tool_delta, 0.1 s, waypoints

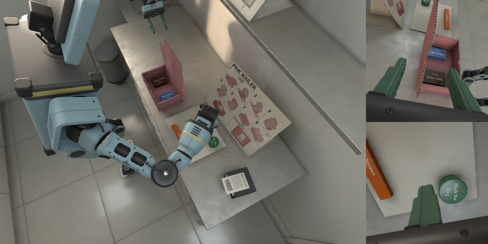R 109 971 402, -1 100 0, 91 0 42, 0. L -125 768 926, 33 58 -74, -90 -2 -42, 60. Base. Camera 1071, 0 90 43, 100 0 0

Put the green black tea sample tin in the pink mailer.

R490511506500500500540 L500500500500500501500
